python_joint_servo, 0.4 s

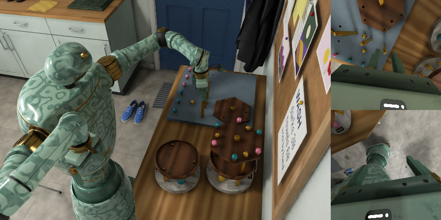R joints 138 56 -89 141 -89 115 -132, 274 -200 245, 0 0 -100, 0 -100 0, 110. L joints 114 65 -94 105 129 -113 95, 494 361 166, 14 4 -99, 31 -95 0, 34. Torso joints 295. Base. Camera 744 -541 1016, -32 63 -71, 91 41 -5
right.servo_j([2.401, 0.979, -1.562, 2.458, -1.553, 2.000, -2.301])
right.gripper.move(0.110)
left.servo_j([1.987, 1.140, -1.646, 1.834, 2.247, -1.980, 1.655])
left.gripper.move(0.034)
torso.move(0.295)
base.move(0.000, 0.000, 0.000)

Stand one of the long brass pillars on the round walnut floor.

left.servo_j([1.935, 1.158, -1.648, 1.857, 2.182, -1.922, 1.641])
